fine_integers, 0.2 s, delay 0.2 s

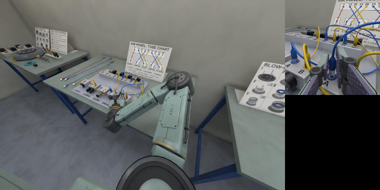R 650 309 907, 95 30 -8, 30 -95 3, 12. Base. Camera 234 24 1354, 69 22 -69, 30 -95 0
64959,30908,90687,-21546,-3599,-19879,1209,0,0,0

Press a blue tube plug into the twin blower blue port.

64930,30899,89447,-21601,-3606,-19822,39,11,2,1
